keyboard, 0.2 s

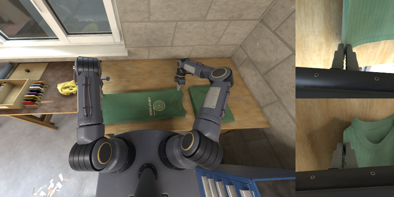R 259 759 513, 2 94 -35, 9 -35 -93, 4. L -375 758 448, 4 94 -34, 9 -35 -93, 4. Base. Head -2 61. Camera 1584, 0 88 48, 100 0 0

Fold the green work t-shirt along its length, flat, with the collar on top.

R> a1 f11 w11 x4 L> a1 f11 w10 x4
